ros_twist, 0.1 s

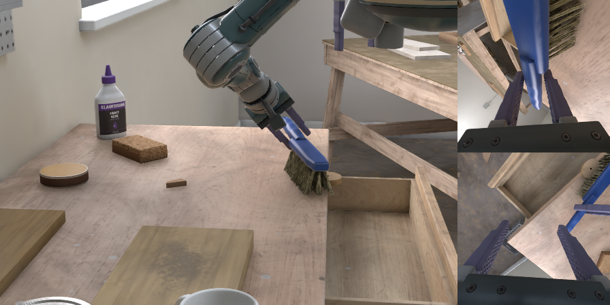R 295 -104 235, 0 0 -100, 0 100 0, 80. L 296 46 60, 19 -72 -67, 36 69 -63, 32. Camera -856 972 449, 80 -53 -27, -55 -83 -1

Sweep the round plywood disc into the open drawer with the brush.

right_twist: {linear: {x: 0.000, y: 0.000, z: 0.000}, angular: {x: 0.00, y: 0.00, z: 0.00}}
right_gripper: {position: 0.080}
left_twist: {linear: {x: -0.036, y: -0.063, z: 0.013}, angular: {x: -0.05, y: 0.02, z: 0.11}}
left_gripper: {position: 0.000}
